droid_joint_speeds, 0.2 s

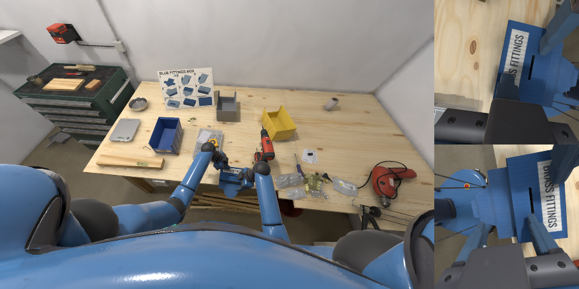R joints -10 -7 106 19 -95 -77, 387 -88 874, 1 34 -94, 100 -1 1, 70. L joints -17 10 83 28 -84 -74, 479 -16 867, 0 -48 -88, -100 1 -1, 0. Torso joints 771. Base. Camera 99 7 1685, 55 6 -83, 10 -99 0

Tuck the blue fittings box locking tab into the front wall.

[-0.25, -0.27, 0.36, -0.26, 0.23, 0.19, 0.68, 0.00, 0.00, 0.01, 0.00, 0.00, 0.00, 0.97, 0.000, 0.000, 0.000, 0.00]
